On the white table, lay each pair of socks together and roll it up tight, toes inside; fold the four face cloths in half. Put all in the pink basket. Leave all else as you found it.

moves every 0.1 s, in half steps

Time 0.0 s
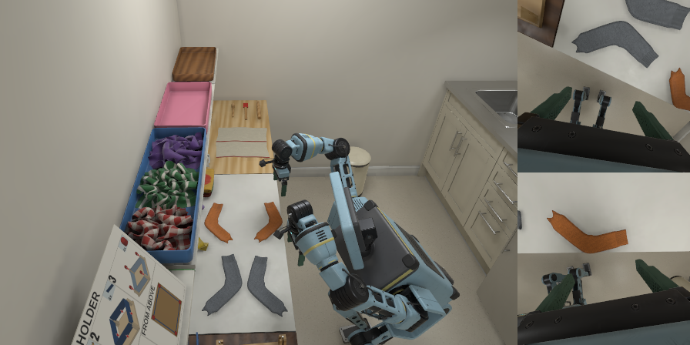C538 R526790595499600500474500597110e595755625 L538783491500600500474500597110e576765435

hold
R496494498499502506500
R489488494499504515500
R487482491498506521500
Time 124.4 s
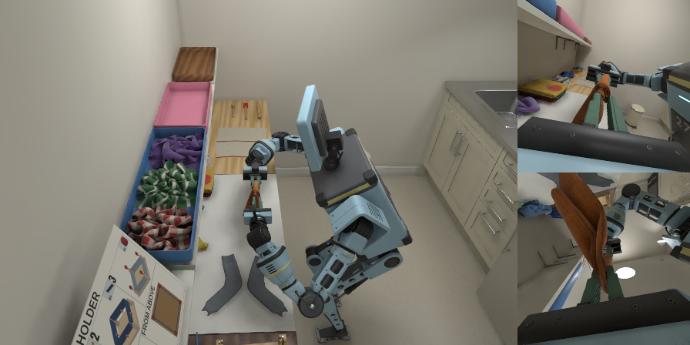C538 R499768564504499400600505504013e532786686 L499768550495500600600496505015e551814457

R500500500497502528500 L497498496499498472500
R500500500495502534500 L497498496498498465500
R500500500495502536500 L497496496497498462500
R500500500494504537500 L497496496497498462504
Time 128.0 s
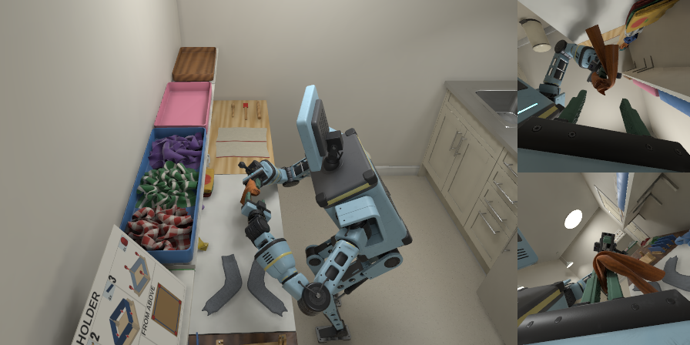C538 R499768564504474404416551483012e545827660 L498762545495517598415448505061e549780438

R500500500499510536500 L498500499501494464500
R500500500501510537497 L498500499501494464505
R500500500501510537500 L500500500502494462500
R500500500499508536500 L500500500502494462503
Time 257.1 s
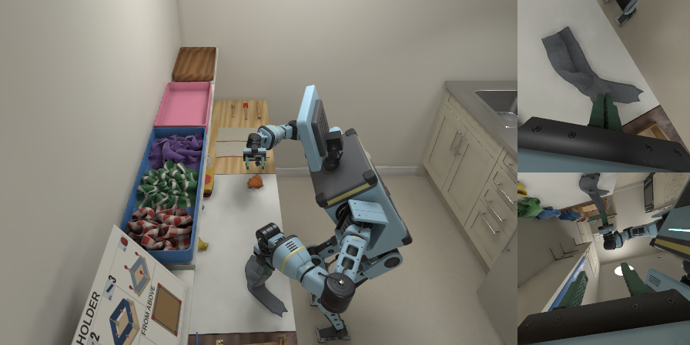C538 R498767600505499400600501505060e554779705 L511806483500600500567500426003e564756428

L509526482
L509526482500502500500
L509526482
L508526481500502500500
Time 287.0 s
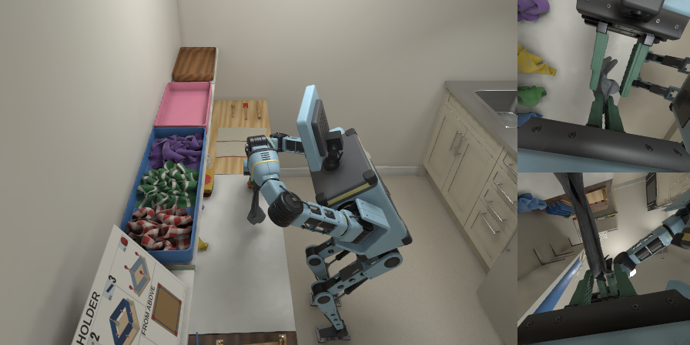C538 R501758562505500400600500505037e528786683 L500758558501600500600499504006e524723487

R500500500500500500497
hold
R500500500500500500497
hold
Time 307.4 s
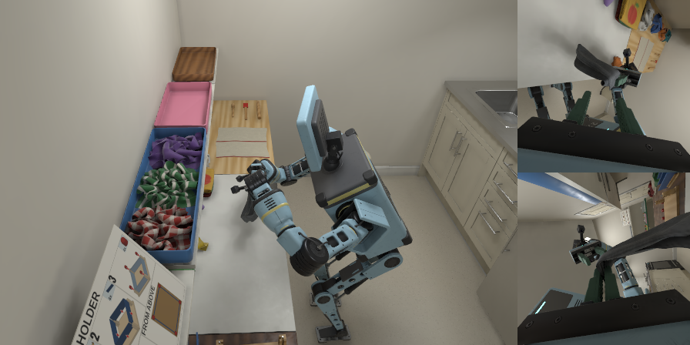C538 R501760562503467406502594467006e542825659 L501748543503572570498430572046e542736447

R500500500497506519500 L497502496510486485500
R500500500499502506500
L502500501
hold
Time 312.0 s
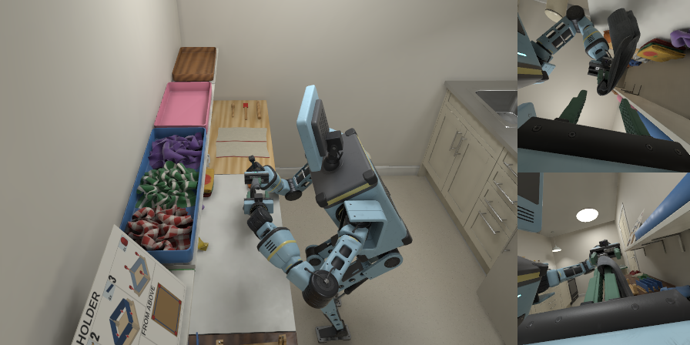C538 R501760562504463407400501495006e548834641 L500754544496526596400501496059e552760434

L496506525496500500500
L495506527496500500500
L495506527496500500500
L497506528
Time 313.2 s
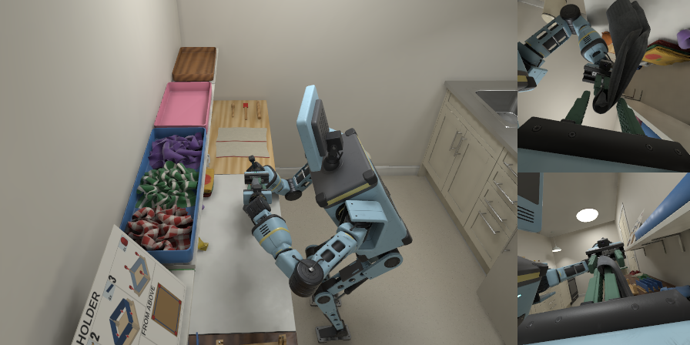C538 R501760562504463407400501495006e548834641 L499758559496531595400500495047e541757442

L503500504500500500497
L502500501500500500497
L500500500500500500497
L500500500500500500497
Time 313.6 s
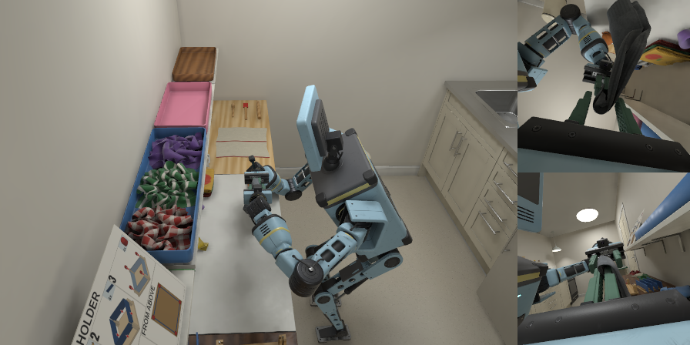C538 R501760562504463407400501495006e548834641 L499758559496531595400500495041e541757442

L500500500500500500497
L500500500500500500497
L500500500500500500497
L500500500500500500497
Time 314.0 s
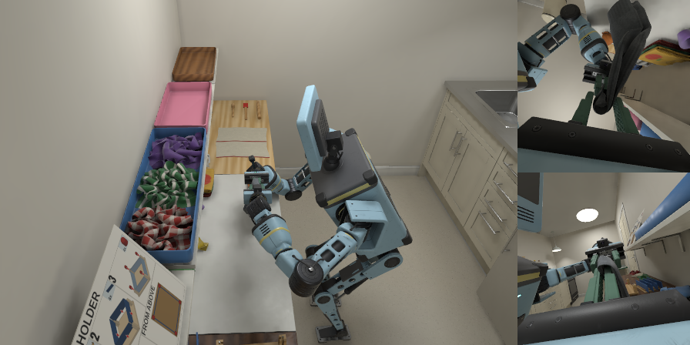C538 R501760562504463407400501495006e548834641 L499758559496531595400500495035e541757442

L500500500500500500497
hold
L500500500500500500497
hold
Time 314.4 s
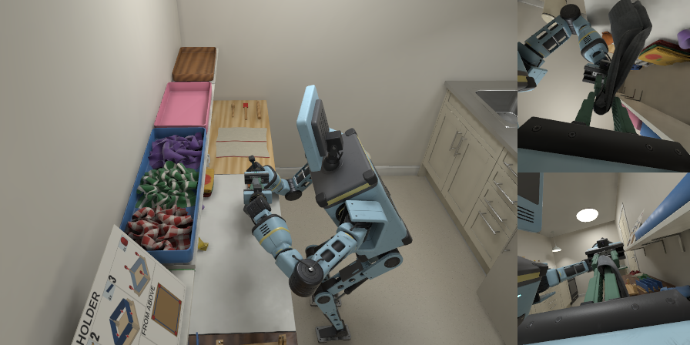C538 R501760562504463407400501495006e548834641 L499758559496531595400500495031e541757442

L500500500500500500497
hold
L500500500500500500497
hold
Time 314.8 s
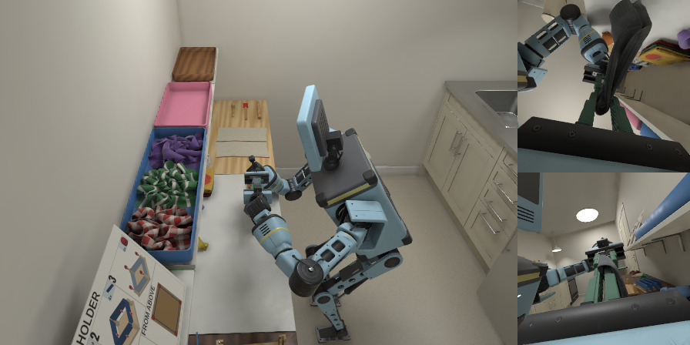C538 R501760562504463407400501495006e548834641 L499758559496531595400500495025e541757442

L500500500500500500497
hold
L500500500500500500497
hold
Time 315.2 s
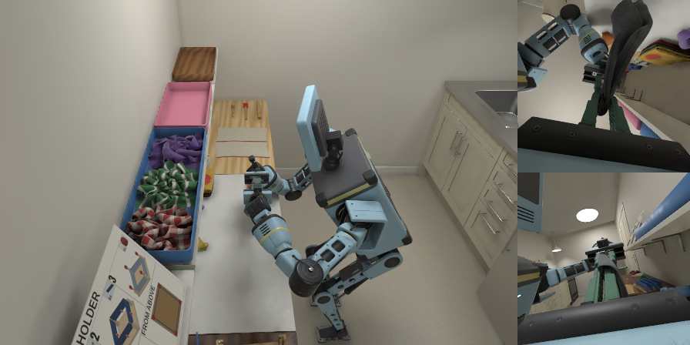C538 R501760562504463407400501495006e548834641 L499758559496531595400500495019e541757442

L500500500500500500497
hold
L500500500500500500497
hold
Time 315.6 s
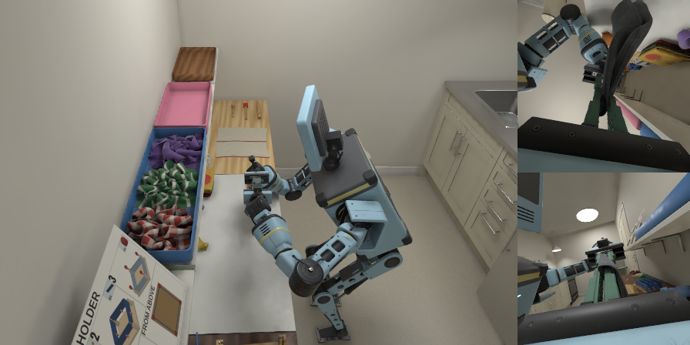C538 R501760562504463407400501495006e548834641 L499758559496531595400500495013e541757442

L500500500500500500497
hold
L500500500500500500497
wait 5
R500500500500500500508
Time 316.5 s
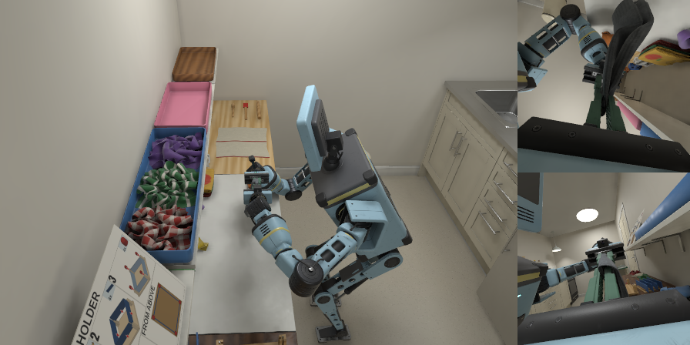C538 R501760562504463407400501495006e548834641 L499758559496531595400500495010e541757442

hold
hold
hold
R501502503
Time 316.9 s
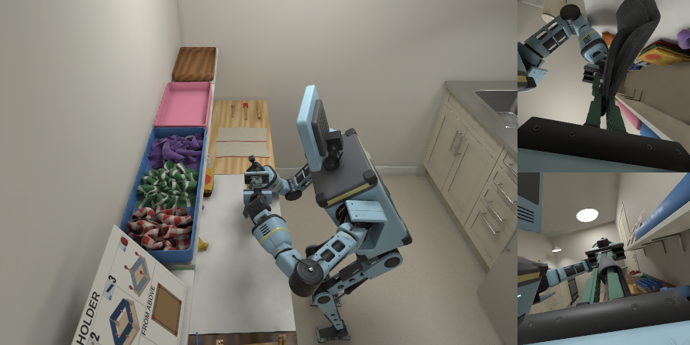C538 R501760562504463407400501495014e548834641 L499758559496531595400500495010e541757442

R500504509
R499506518
R498510524
R499512527
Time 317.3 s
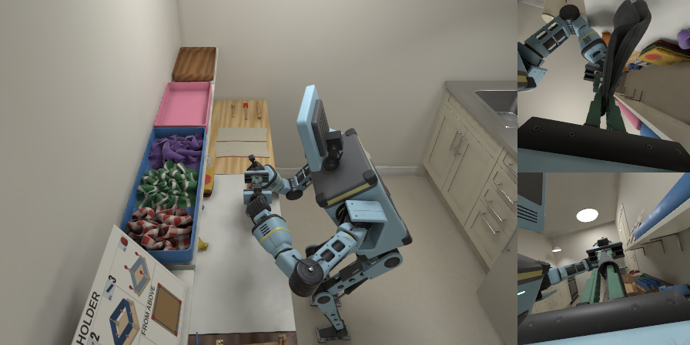C538 R501762565504463407400501495014e549835643 L499758559496531595400500495010e541757442

R500512530
R500510530
R498512529
R497510526
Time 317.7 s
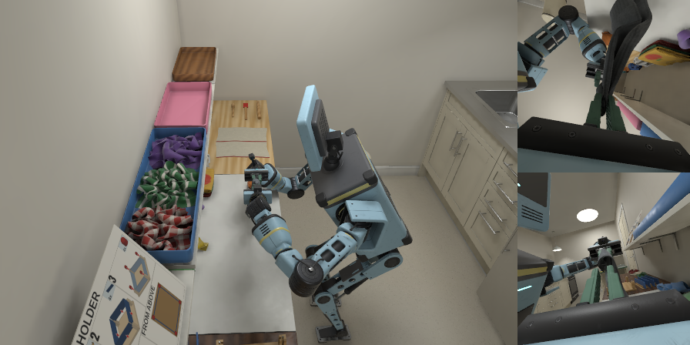C538 R500765572504463407400501495014e552836646 L499758559496531595400500495010e541757442

R499508520
R501504512
R500502504
hold
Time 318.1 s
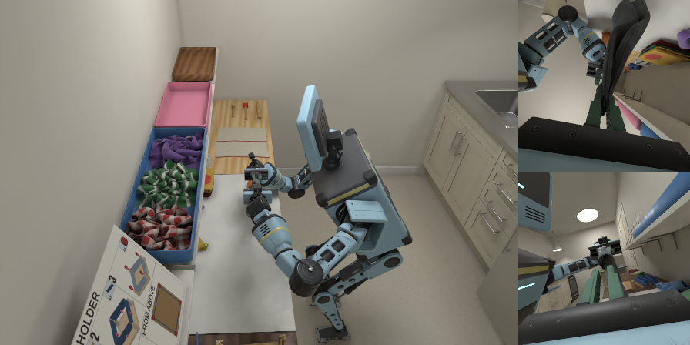C538 R500765575504463407400501495014e553836648 L499758559496531595400500495010e541757442

R500500500
hold
hold
hold
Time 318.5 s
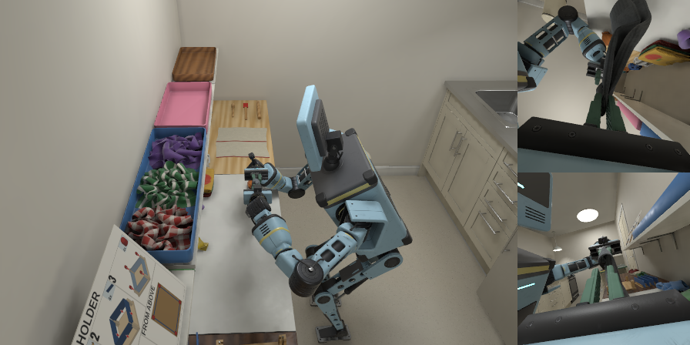C538 R500765575504463407400501495014e553836648 L499758559496531595400500495010e541757442

hold
hold
hold
hold
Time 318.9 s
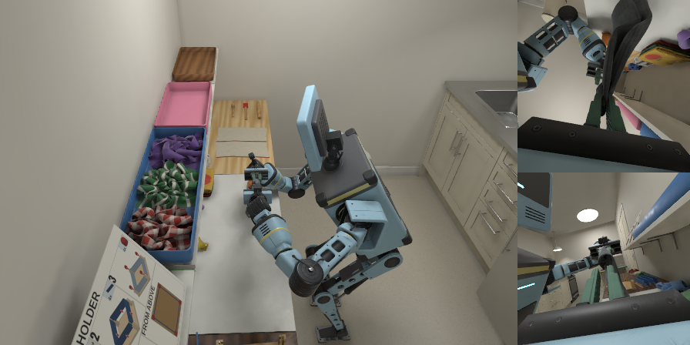C538 R500765575504463407400501495014e553836648 L499758559496531595400500495010e541757442

R500500500501498494500 L500500500500502509500
R499500502502494483504 L500502500501506519500
R498500504503490474500 L500504500501508528500
R498500504502488467506 L500506500501508532500e500512500
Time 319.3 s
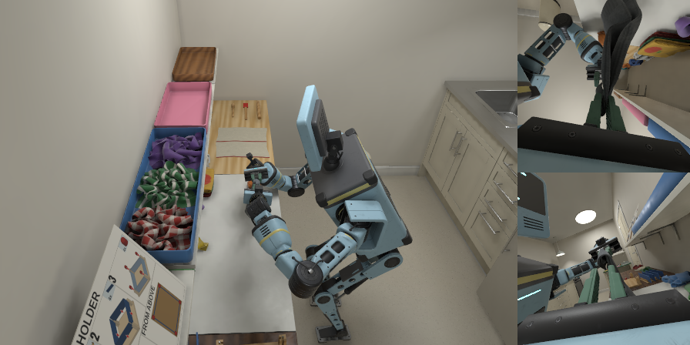C538 R500765575504463407402515490020e553835650 L499759559495530595401484500010e541759442

R498502504503486465500 L500504500502510535500
R498500504503486465500 L500504500501510537500
R497500505503488465500 L500504500501510537500
R497502505503488465504 L500504500501510537500
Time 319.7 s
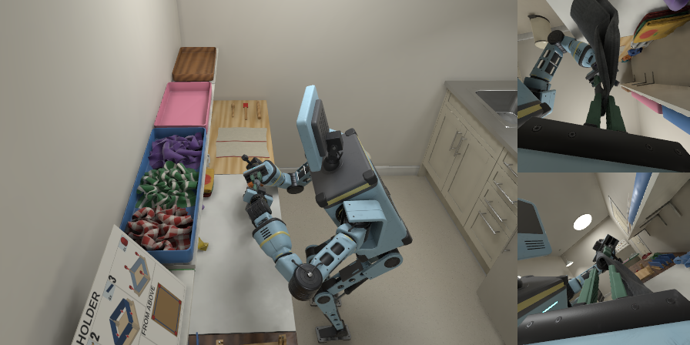C538 R499766576504465406411541481024e552834654 L499760559494528596409458507010e541762442

R498502504505488466500 L500504500501510537500e500514500
R498500504505486464500 L502504501501512537500
R498500504503486465500 L502504501502512535500
R498500504503488465505 L500506500502510535500
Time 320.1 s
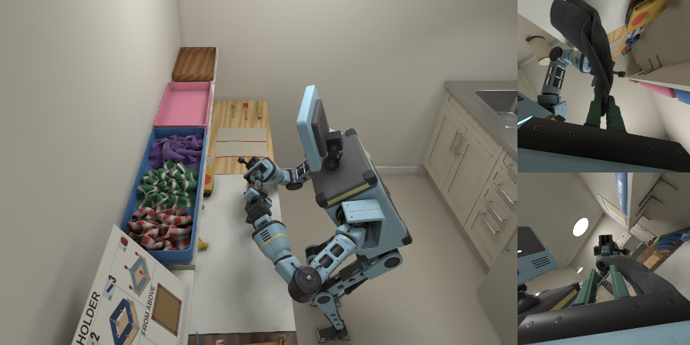C538 R499766577504467406427563475029e551831659 L499761559495526596425435514010e540766442

R498502504503488465500 L500506500501510537500
R500500504503488465500 L502504501501510537500
R498500504503488465500 L500504500502510535500
R498500504503488465505 L500504500501510537500e498512504
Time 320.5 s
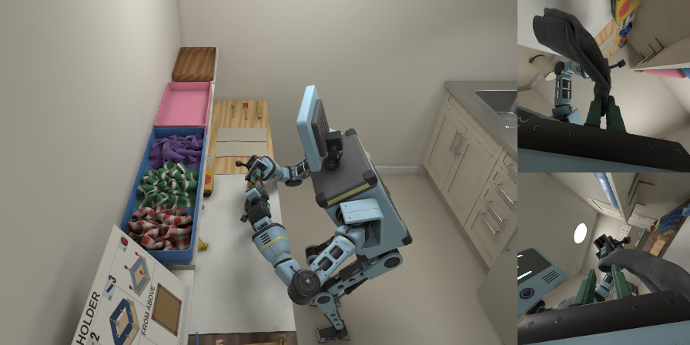C538 R499766578504469405449581471034e550829663 L499762559495524597447417518010e540771443

R498500504504488463500 L500502500501510537500
R498500504505490464500 L500500500499508536500
R499500502505490464500 L500500500499508536500
R499500502505490464505 L500500500501508537500
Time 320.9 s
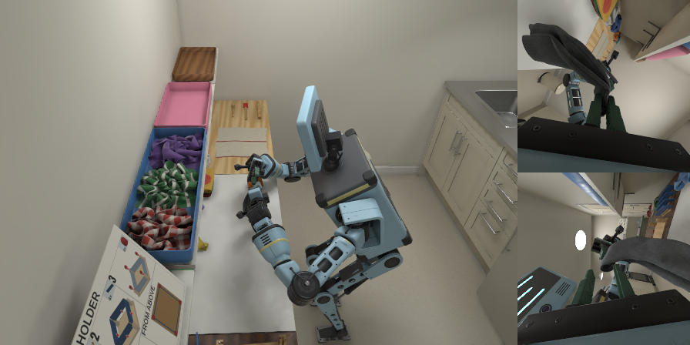C538 R498766578504471404475593472039e549826668 L499762559495524597472406521010e540773443

R497500501505490464500e497478526 L500500500501508537500
R499500502504490463503 L500500500499508536500
R499500502503492465500 L502500501499510536500
R499500502505490466500 L501500503501510537500
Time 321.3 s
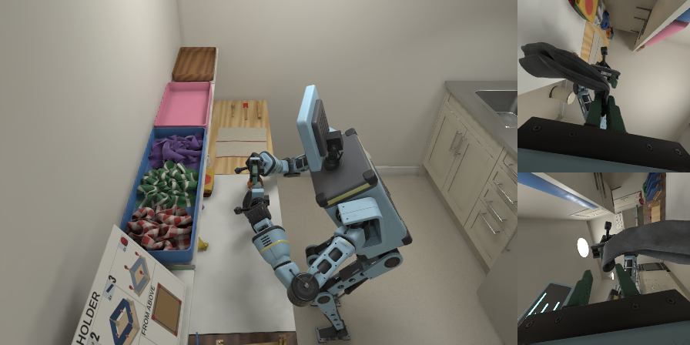C538 R498766578503474403503597474042e548822673 L499762559495523597501403523010e540776444

R499500502505490464500 L500498500501508537500
R499500502504490463505 L498500499501508537500
R500500500504490463500 L500500500501508537500e498506504
R499500502505490464503 L500500500499508536500
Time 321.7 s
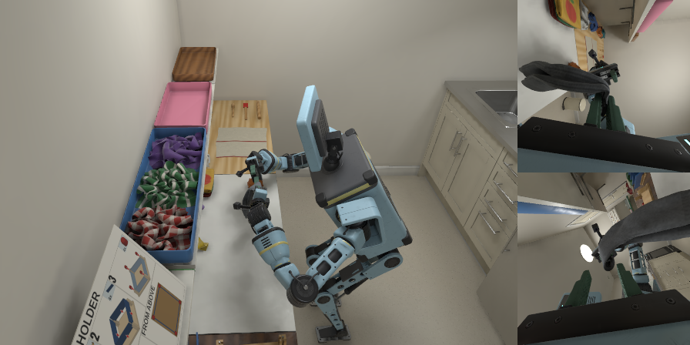C538 R498766579504477403531593479050e547818677 L499762559495521598529407522010e540779445

R499500502505492464500 L500500500498508538500
R499498502503492465500 L500500500500508538500
R500500500503492465500e496478516 L502500501501508537500
R498500499504492463504 L502498501499508536500
